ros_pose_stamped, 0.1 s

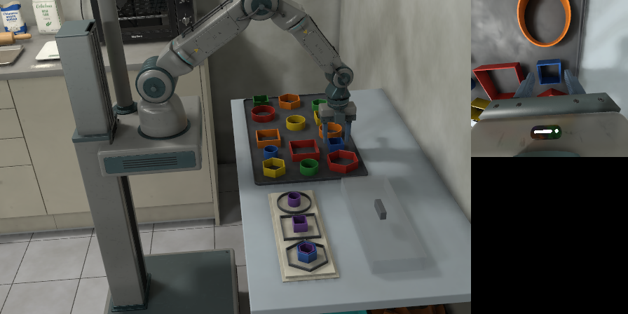R 604 16 42, -1 0 -100, 100 0 -1, 59. Base. Camera 255 -1524 949, 1 85 -52, 100 -5 -6
pose: {position: {x: 0.6035, y: 0.0160, z: 0.0424}, orientation: {x: -0.707, y: -0.707, z: 0.003, w: 0.001}}
gripper: {position: 0.0595}
base: {forward: 0.0000, left: 0.0000, turn_left: 0.000}

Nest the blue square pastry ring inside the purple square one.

pose: {position: {x: 0.6026, y: 0.0167, z: 0.0274}, orientation: {x: -0.707, y: -0.707, z: 0.003, w: 0.001}}
